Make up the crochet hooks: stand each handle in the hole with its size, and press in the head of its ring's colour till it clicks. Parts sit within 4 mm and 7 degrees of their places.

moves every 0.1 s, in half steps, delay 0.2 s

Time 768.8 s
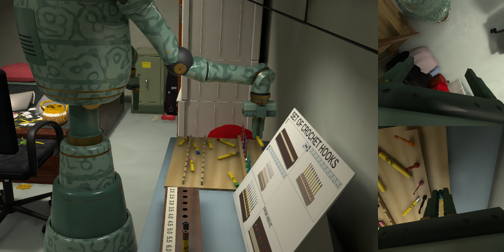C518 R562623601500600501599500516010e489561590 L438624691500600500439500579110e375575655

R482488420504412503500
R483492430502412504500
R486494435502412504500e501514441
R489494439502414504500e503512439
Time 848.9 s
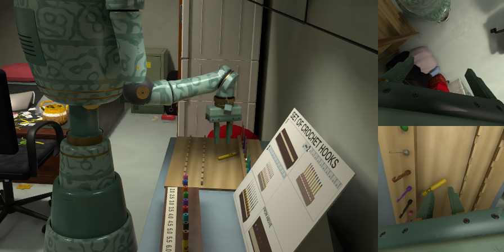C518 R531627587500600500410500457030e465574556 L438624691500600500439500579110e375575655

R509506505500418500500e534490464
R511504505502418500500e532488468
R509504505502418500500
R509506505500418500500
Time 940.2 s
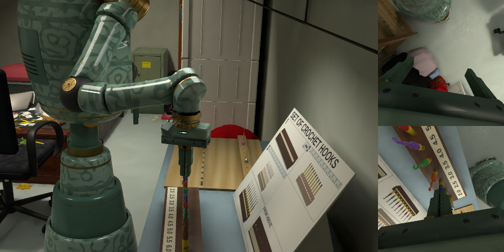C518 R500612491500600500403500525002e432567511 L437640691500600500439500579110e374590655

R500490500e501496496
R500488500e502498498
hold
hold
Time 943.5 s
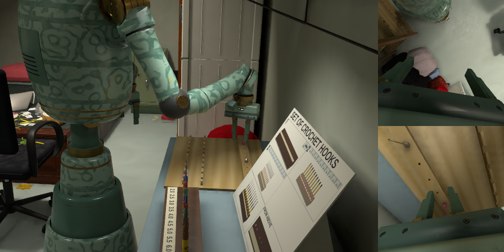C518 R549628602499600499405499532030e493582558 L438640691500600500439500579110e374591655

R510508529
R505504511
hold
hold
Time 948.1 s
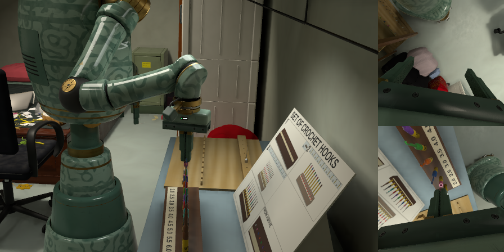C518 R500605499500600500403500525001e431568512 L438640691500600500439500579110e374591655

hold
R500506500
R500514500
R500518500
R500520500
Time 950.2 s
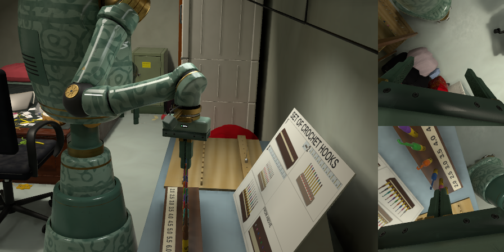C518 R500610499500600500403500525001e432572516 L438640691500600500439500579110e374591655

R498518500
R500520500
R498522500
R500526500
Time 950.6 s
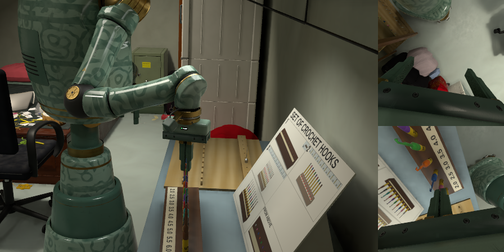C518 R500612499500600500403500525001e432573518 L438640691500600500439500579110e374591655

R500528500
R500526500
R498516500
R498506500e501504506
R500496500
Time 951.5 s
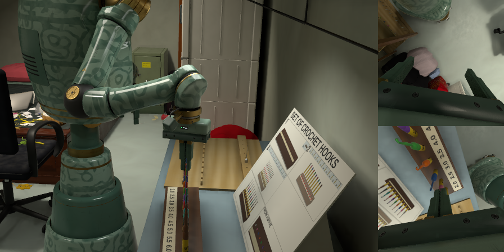C518 R500610499500600500403500525001e432572516 L438640691500600500439500579110e375591655

hold
hold
R500504500
R500506500500500500517
R500506500
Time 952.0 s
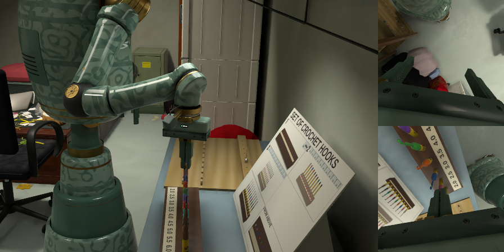C518 R500610499500600500403500525001e432572517 L438640691500600500439500579110e374591655

hold
hold
R500498502
R506496513
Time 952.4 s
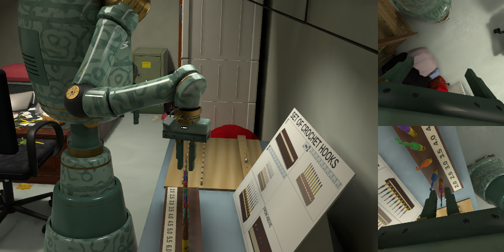C518 R500611499500600500403500525018e432572517 L438640691500600500439500579110e374591655

R514494533e509500495
R538498564e528506495
R562508593e552514498
R578522607500502500500e573524505
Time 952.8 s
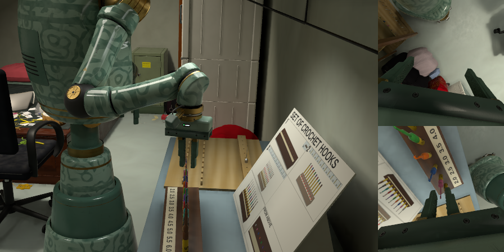C518 R504610506500600500403500525018e434573516 L438640691500600500439500579110e374591655

R584530611500504500512e585532518
R586534610502506500500e592534531
R586534610e594534545
R586536610502504500500e594532557
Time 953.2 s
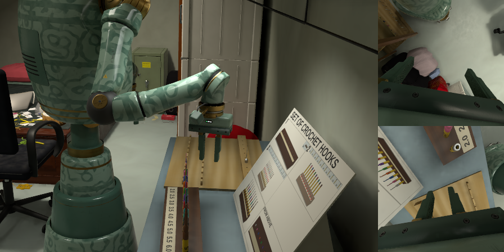C518 R521616528499600500404500528030e451578519 L438640691500600500439500579110e374591655

R586536612500504498500e593528567
R584536613500504498500e588520574
R578534609502504498500e582514575
R562530597e565506567
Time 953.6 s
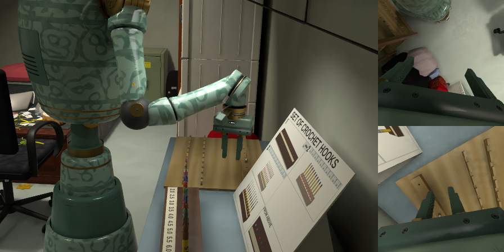C518 R538624551499600500405499531030e470584532 L438640691500600500439500579110e374591655

R544524577
R524516551
R512510529
R503504512500500500500
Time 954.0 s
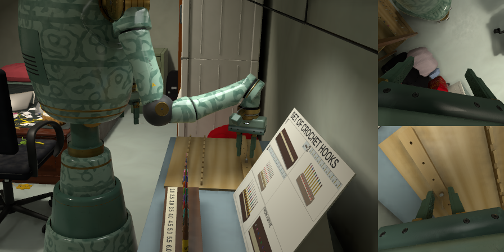C518 R548629568500600500405500532030e481585543 L438640691500600500439500579110e374590655

hold
R500500500
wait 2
R500504500
R500510500
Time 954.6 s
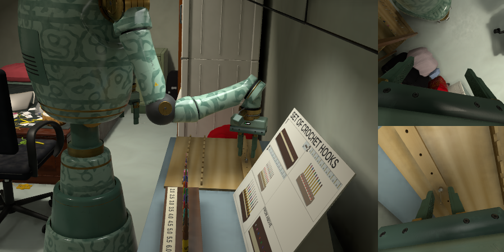C518 R549630569500600500405500532030e482585544 L438640691500600500439500579110e374590655

R500508500
R500502500500500500470
hold
hold
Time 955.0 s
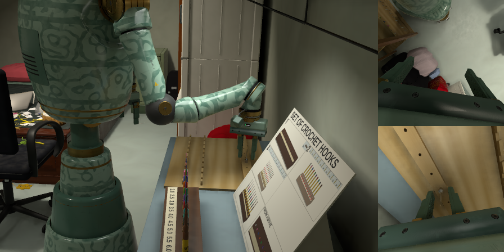C518 R549631569500600500405500532029e482585544 L438640691500600500439500579110e374590655

hold
R500498500
R500490500
R498476496
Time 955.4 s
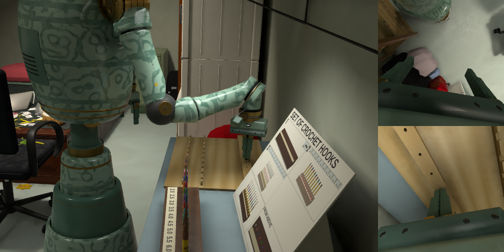C518 R549631569500600500405500532001e482585544 L438640691500600500439500579110e374590655

R488454485
R476440469
R452444437e464494440
R431460410500498500500e447470378
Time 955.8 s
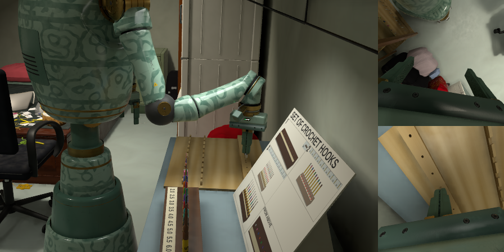C518 R547623566500600500405500532001e480585543 L438640691500600500439500579110e374590655

R419470397500496500500e433448351
R415472396500496502500e419448381
R415474398500496502500e406462423
R415474398500496502500e399470450
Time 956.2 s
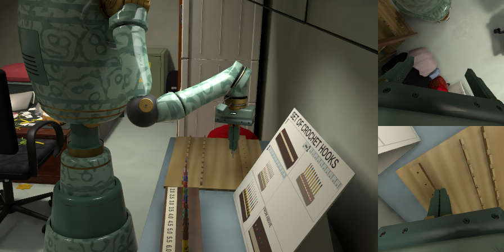C518 R532615547501600500405501530001e467577519 L438640691500600500439500579110e374590655

R417474397500496502500e397472466
R417474395498496502500e399470478
R419476399498496502500e404470490
R424478407e415472496
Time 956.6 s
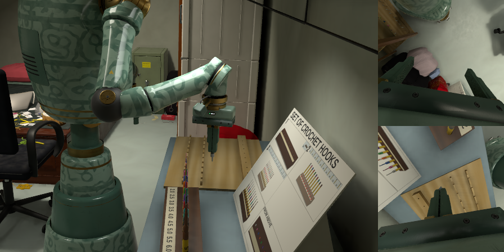C518 R515610526500600501404500527001e445572511 L438640691500600500439500579110e374591655

R440482423498498500500e436478502
R455486443e454484504
R472492465e474490501
R486496482e488494499
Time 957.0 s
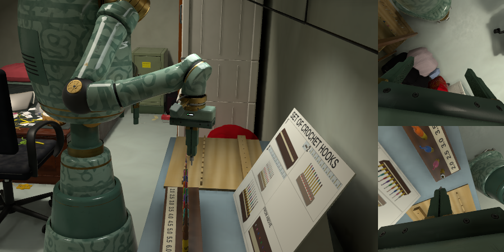C518 R502606510501600500403500525001e431567511 L438640691500600500439500579110e374590655

R495498493e496498499
R498498496e500498500
hold
hold
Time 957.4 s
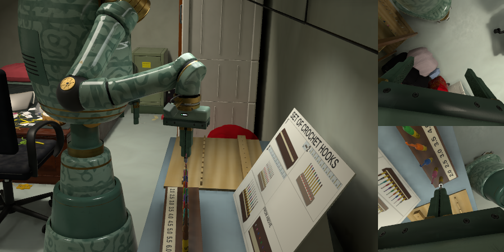C518 R500605507500600500403500525001e429566511 L438640691500600500439500579110e374591655

R500508502
R502514502
R502520502
R500520500
R498522500
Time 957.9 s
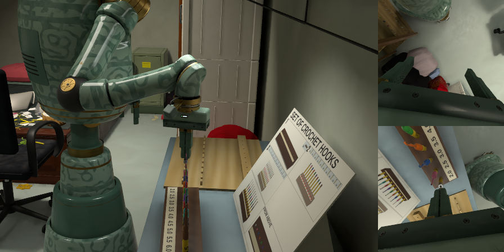C518 R500607507500600500403500525001e430567513 L438640691500600500439500579110e374591655

R500524500e503522526
R500526500
R500526500
R498522500
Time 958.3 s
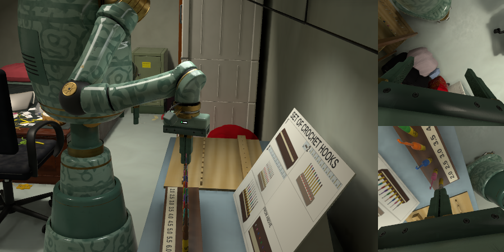C518 R500611508500600500403500525001e430572517 L438640691500600500439500579110e374591655

R500520498502500502500
R500512498
R500504498
R500496500
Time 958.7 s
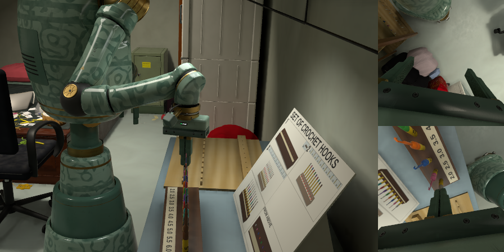C518 R500612508501600500403501525001e430572518 L437640691500600500439500579110e374591655

R500490500
R500488500
hold
R500498500
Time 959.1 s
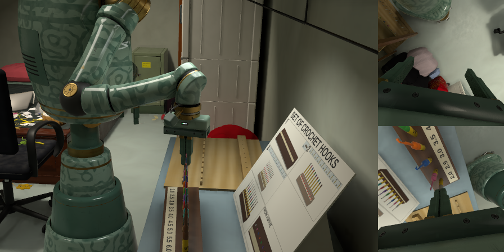C518 R500610507500600500403500525001e430570515 L438640691500600500439500579110e374591655

hold
hold
R500504500
R500506500500500500517e501510512
R500506500
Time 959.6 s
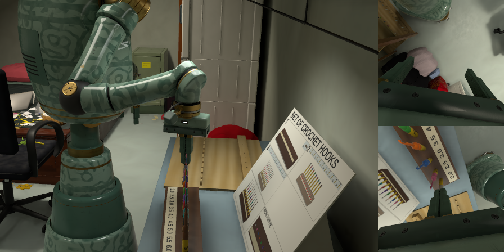C518 R500610507500600500403500525001e430570515 L438640691500600500439500579110e374591655

hold
hold
R500498502
R501492508
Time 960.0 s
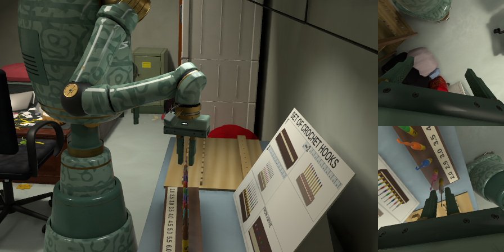C518 R500611507500600500403500525018e430571517 L438640691500600500439500579110e374591655

R504482516500500500532
R507454525
R512428533
R510410531e522424419
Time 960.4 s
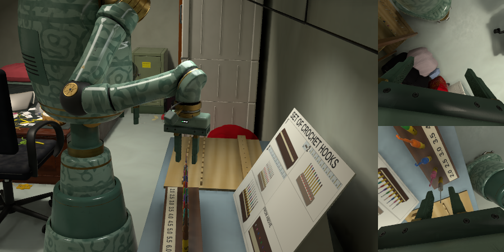C518 R501609510500600500403500525050e430568512 L438640691500600500439500579110e374591655

R509406525e527416422
R506420517e525424439
R503440512e521440457
R503464508
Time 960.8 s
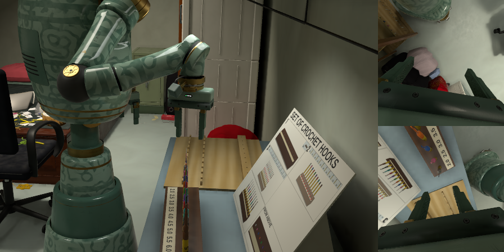C518 R503590515500600500403500525050e435551497 L438640691500600500439500579110e374590655

R503480506
R500492502
hold
hold
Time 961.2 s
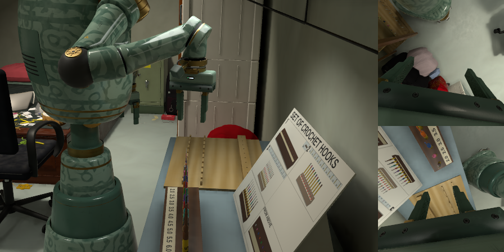C518 R504584517500600500403500525050e437546493 L438640691500600500439500579110e374591655

hold
hold
hold
hold
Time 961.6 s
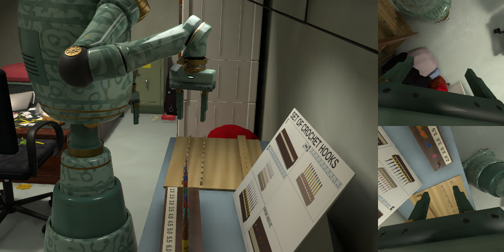C518 R504584517500600501403500525050e437546493 L438640691500600500439500579110e374591655

hold
hold
hold
hold
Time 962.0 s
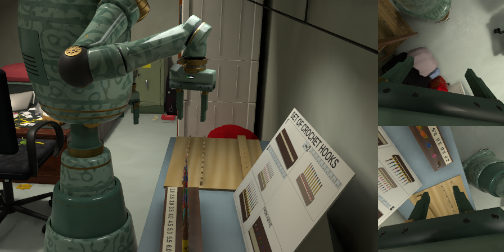C518 R504584517500600501403500525050e437546494 L438640691500600500439500579110e374591655

hold
hold
hold
hold
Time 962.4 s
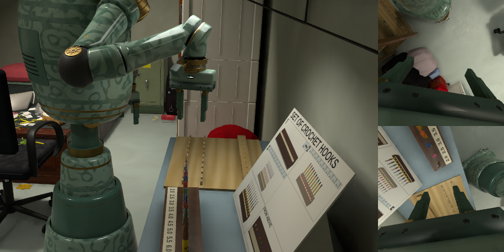C518 R504584517500600501403500525050e437546494 L438640691500600500439500579110e374591655

done
